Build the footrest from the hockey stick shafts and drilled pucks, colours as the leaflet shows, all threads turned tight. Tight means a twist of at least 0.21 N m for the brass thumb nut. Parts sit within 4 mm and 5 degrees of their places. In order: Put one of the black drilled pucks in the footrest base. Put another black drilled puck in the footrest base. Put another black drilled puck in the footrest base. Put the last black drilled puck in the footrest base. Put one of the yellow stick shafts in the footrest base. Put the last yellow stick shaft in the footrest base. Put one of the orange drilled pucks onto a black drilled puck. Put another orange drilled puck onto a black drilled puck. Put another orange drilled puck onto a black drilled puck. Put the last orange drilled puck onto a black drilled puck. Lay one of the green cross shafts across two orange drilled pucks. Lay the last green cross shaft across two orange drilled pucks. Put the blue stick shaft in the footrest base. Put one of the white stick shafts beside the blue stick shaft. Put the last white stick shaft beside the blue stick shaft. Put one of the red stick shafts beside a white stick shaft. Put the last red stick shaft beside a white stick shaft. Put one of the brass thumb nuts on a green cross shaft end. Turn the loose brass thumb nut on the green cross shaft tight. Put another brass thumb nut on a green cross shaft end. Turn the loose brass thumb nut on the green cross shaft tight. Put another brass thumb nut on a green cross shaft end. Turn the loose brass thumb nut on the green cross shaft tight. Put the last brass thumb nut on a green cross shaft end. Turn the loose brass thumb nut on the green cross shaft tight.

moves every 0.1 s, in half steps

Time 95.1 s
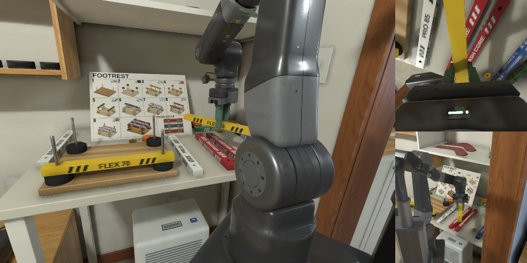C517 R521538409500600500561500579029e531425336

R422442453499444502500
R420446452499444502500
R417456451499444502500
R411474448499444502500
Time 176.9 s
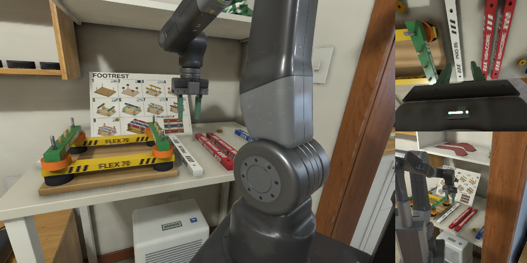C517 R497533408499600501594501534046e528425335

R601508538499500497500
R601508538
R603506538
R603506538
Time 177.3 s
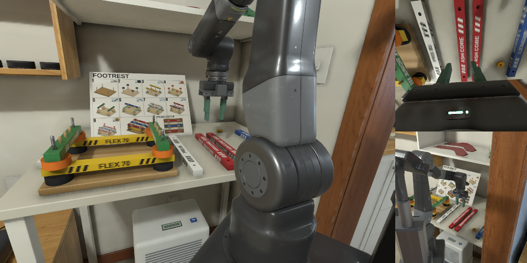C517 R519535416499600500594501534046e530426339

R603508538
R602508540
R601506539501498498500
R601506538
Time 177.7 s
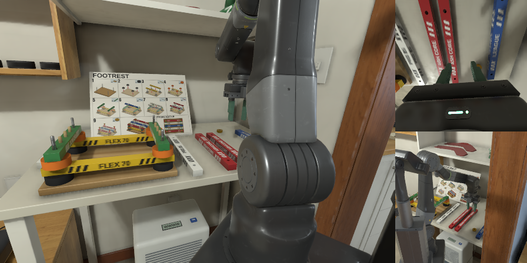C517 R542537425499600500594501535046e534427348

R603508538
R601508538
R588506534
R566504524
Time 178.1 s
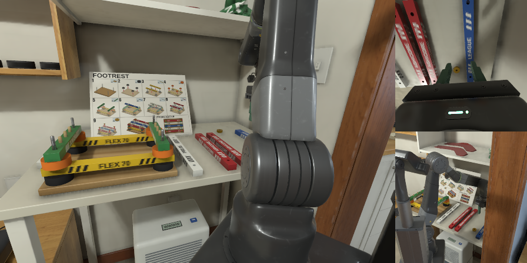C517 R563538433499600500594501535046e540430358

R539502515
R517500507
hold
hold
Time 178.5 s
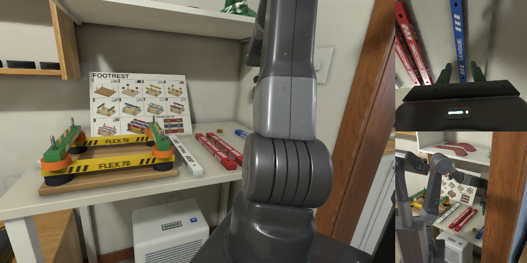C517 R569539435500600500594500535046e541431361

hold
hold
hold
R496500498
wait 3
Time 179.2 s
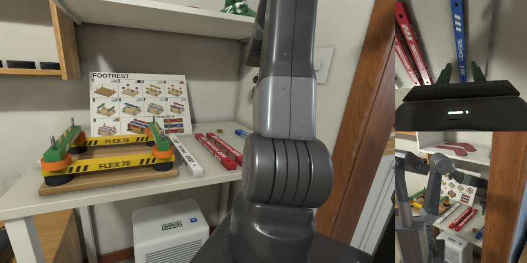C517 R568539435500600500594500535046e541431361

R499526497
R499554497
R498572499
R498578499
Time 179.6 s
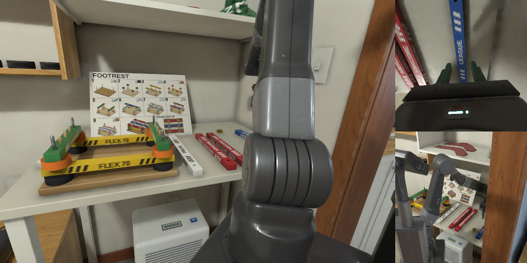C517 R568549435500600500594500535046e542434367

R499574497
R499564497
R499546497
R499528497
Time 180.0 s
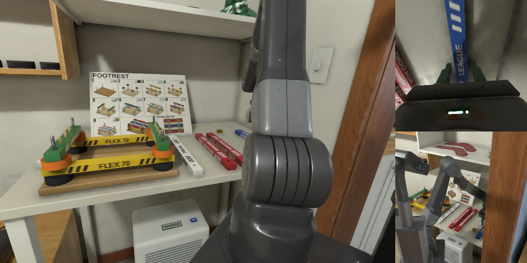C517 R568563435500600500594500535046e543438376

R499512497
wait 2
R498498499500500500460
R498500499500500500460
R499500497500500500460
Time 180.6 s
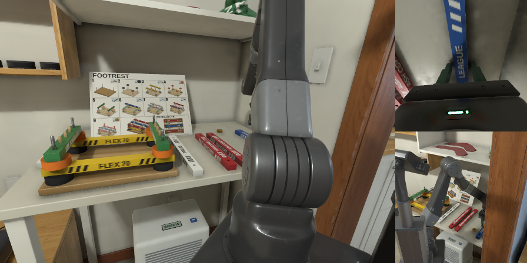C517 R568565435500600500594500535046e543439377

hold
R501498498500500500460
hold
R498494499
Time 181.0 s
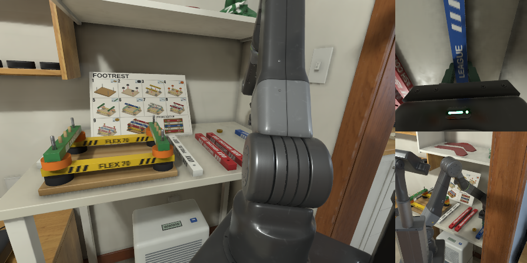C517 R568565435500600500594500535029e544439377

R496480498
R487462494500496500500
R455454483500484500500
R422452468500470500500
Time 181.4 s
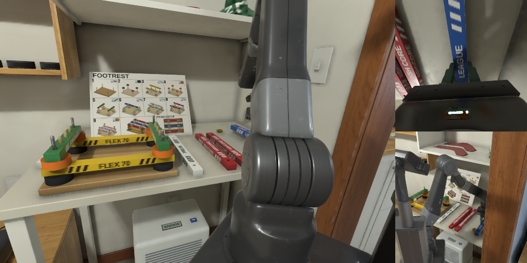C517 R561557433500600500590500543029e541435371

R408452462500466500500
R405452463500466500500
R405452463500466500500
R405452463499464502500
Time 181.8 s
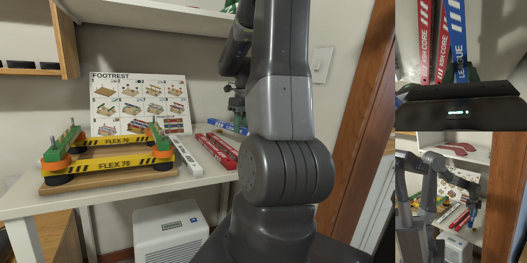C517 R541547424501600500576499565029e533429355

R405454463499464502500
R405454463499466502500
R405452463499466502500
R405452463499464502500
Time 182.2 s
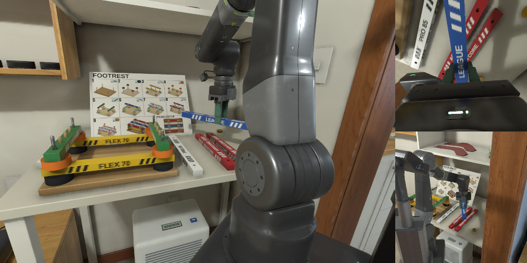C517 R520537416500600500556500583029e530426342

R405452463500464500500
R405454463500466500500
R403464462499466502500
R399476462499464502500
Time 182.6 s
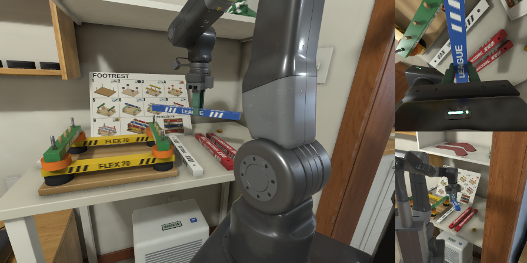C517 R499528408501600500532500595029e530425333

R397492462499464502500
R395504461499464502500
R395508461499464502500
R395510461499466502500
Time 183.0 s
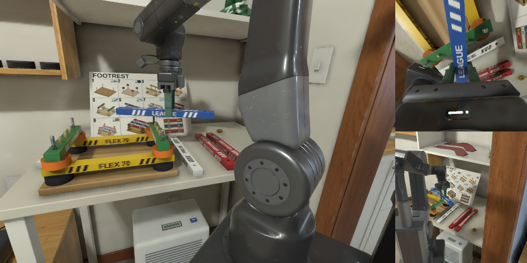C517 R477529399501600500505500600029e526425333

R397510462499466502500
R397510462499464502500
R397510462499464502500
R400510463499468502500
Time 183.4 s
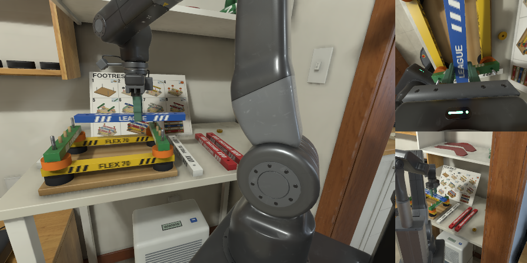C517 R454531390501600500478500598029e516427336

R420508469499474502500
R444506478499482502500
R472502490499490502500
hold
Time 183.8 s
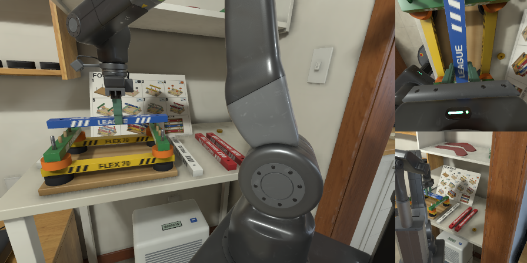C517 R444532386500600500467500594029e508429337

hold
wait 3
R503498499
R504498500
hold
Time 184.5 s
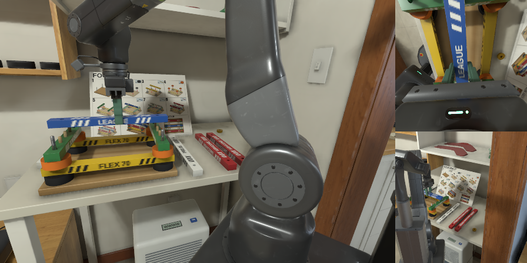C517 R444532386500600500467500594029e508429337

hold
hold
R501504498
R501510498
R500512500
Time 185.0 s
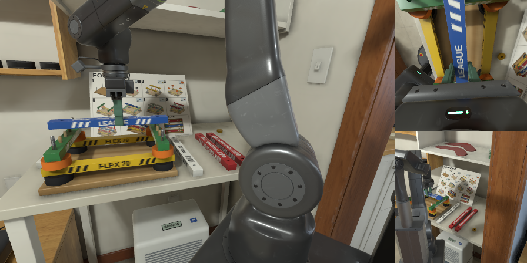C517 R444534386500600500467500594029e508429337

R502514501
R503524499
R501534498
R501524498
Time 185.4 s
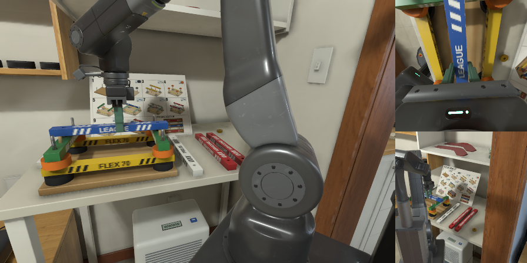C517 R444539386500600500467500594029e505430339

hold
hold
R503500499500500500517
hold
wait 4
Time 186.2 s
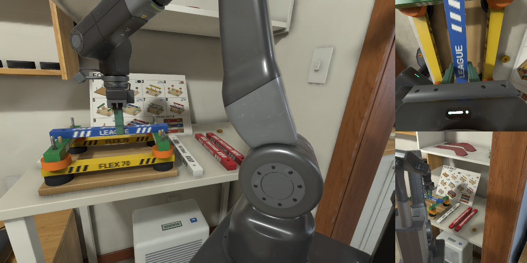C517 R444540386500600500467500594030e505430339

hold
hold
R502484501
R502456501500502500500
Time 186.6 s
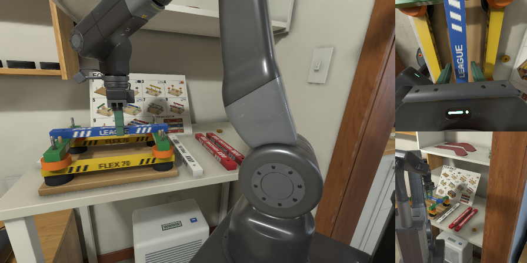C517 R444539386500600500467500594046e505430339

R521448507502518496500
R552470521503542488500
R572488531502556481500
R576494531500560480500
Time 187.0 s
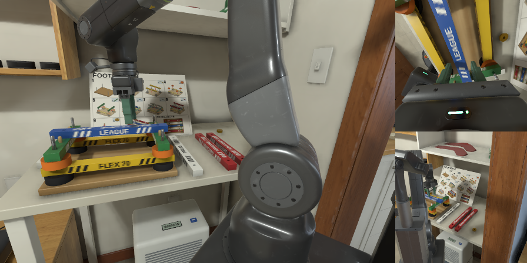C517 R454532391508600500493501600046e510429338

R577494529500562480500
R578494527496562479500
R576494526494562480500
R573494527491562481500
